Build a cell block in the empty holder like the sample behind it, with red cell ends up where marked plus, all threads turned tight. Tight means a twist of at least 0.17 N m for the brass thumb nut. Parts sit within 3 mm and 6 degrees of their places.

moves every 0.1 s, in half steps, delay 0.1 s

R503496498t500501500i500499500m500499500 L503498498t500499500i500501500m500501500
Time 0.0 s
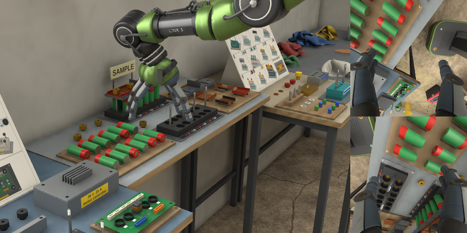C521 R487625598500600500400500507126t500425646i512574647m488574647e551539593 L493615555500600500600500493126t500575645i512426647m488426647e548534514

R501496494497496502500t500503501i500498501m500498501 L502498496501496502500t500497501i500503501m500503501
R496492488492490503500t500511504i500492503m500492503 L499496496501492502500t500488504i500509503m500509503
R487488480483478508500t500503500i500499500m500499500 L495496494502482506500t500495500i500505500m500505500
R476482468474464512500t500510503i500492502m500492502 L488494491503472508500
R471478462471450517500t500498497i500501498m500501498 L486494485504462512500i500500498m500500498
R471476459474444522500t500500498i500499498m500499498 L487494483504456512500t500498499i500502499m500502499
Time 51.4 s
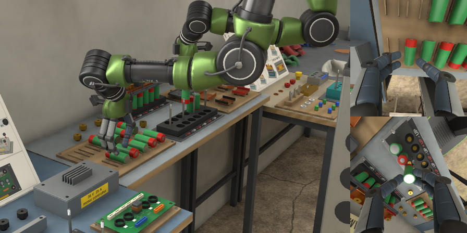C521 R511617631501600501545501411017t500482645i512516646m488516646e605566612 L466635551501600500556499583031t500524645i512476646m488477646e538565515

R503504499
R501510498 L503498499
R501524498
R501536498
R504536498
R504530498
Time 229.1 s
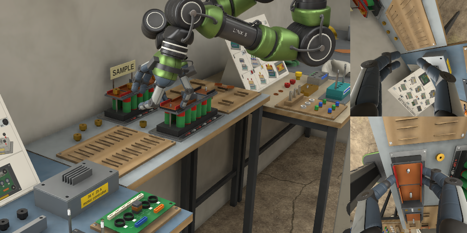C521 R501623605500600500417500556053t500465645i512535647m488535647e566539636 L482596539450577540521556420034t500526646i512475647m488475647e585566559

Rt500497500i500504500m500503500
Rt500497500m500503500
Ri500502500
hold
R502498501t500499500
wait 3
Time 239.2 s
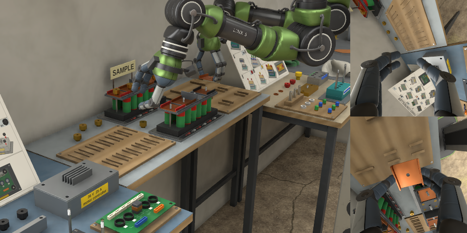C521 R531619665507600496568492427053t500465645i512532647m488536647e626566653 L482596539450577540521556420034t500526646i512475647m488475647e585566559

R453482367514502494500
R455492370514504496500
R460496379513504498500
R470500407509502500500
R483504439506500501500
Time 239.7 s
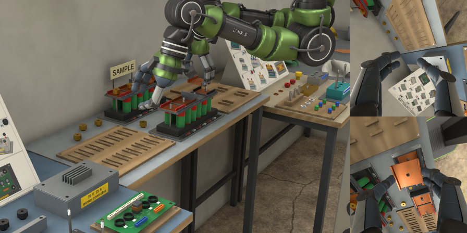C521 R521615639511599506566498425053t500465645i512532647m488536647e609564647 L482596539450577540521556420034t500526646i512475647m488475647e585566559

R493506471
R499508488500500500500
R501508498
R502506501
hold
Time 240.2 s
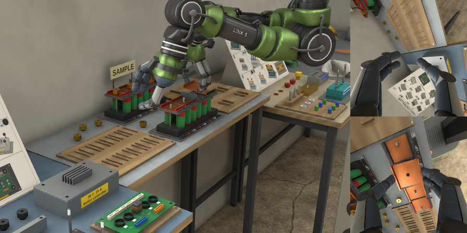C521 R518617631511599509566500425053t500465645i512532647m488536647e605562643 L482596539450577540521556420034t500526646i512475647m488475647e585566559

hold
hold
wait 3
R504498502
R505498503
hold
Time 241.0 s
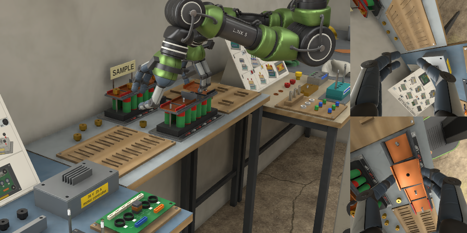C521 R518617631511599509566500425053t500465645i512532647m488536647e605562643 L482596539450577540521556420034t500526646i512475647m488475647e585566559

hold
hold
hold
R500500500493492501500
R498500499487484502500
R498504499487484502500
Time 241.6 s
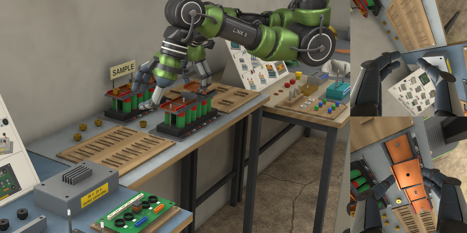C521 R518617631511599508567499426053t500465645i512532647m488536647e605562644 L482596539450577540521556420034t500526646i512475647m488475647e585566559

R501506498
R503510499
R503510499
R502510501
R502510501
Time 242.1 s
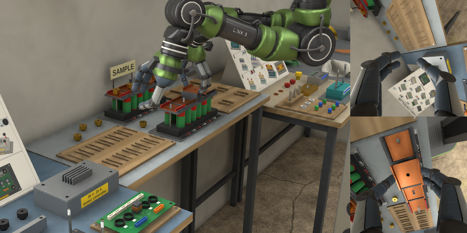C521 R518619630509600504572496431053t500465645i512532647m488536647e607563645 L482596539450577540521556420034t500526646i512475647m488475647e585566559

R504510502
R504510502
R504510502
R504512500t500507499i500494499m500493499
Rt500502500i500498500m500498500
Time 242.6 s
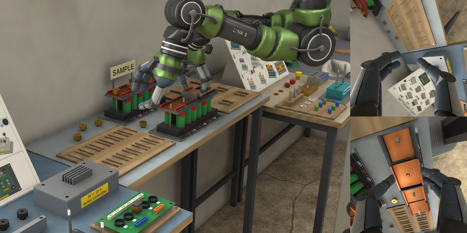C521 R518622630509600504572496431053t500465645i512532647m488536647e607563645 L482596539450577540521556420034t500526646i512475647m488475647e585566559

Rt500499500i500501500m500501500
R502500501t500498500i500502500m500502500
Rt500497500i500503500m500503500
hold
Ri500504500m500501500
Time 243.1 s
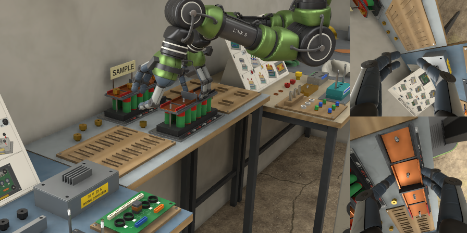C521 R518623630509600504572496431057t500462645i512534647m488538647e607563645 L482596539450577540521556420034t500526646i512475647m488475647e585566559

Rm500499500
Rm500499500
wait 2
R504490502
R502482501t500502500i500498500m500497500
R496468498499496502500t500504500i500497500
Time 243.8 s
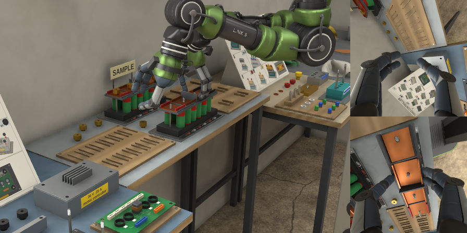C521 R518622630509600504572496431060t500461645i512538647m488539647e607563645 L482596539450577540521556420034t500526646i512475647m488475647e585566559

R487460495496490503500t500503500m500497500
R465462489493478505500
R446474483491468509500t500505499i500495499m500495499
R429486476486458513500t500505500i500495500m500495500
R422492472485454515500t500505500i500495500m500495500
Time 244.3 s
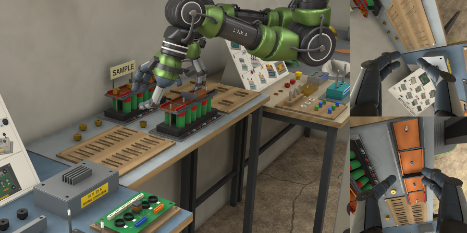C521 R511616628506600501581496441051t500466645i512534646m488534646e605563645 L482596539450577540521556420034t500526646i512475647m488475647e585566559

R418496470484450517500t500504500i500495500m500495500
R416496471485450519500t500504500i500495500m500495500
R419498473485452519500t500504500i500495500m500495500
R419500473487456520500t500504500i500495500m500495500
R421510474488460519500t500502500i500498500m500498500
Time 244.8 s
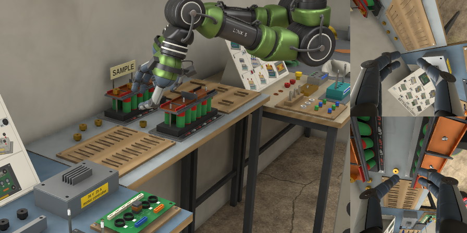C521 R493615622496599490596501473037t500472645i512526647m488527646e597560644 L482596539450577540521556420034t500526646i512475647m488475647e585566559

R425526474491466518500t500505499i500496499m500496499
R440556477493476514500t500501500i500499500m500499500
R457584484495486509500t500504499i500496499m500496499
R476594490t500500501i500499500m500499500
R491586495t500499501i500501501m500500501
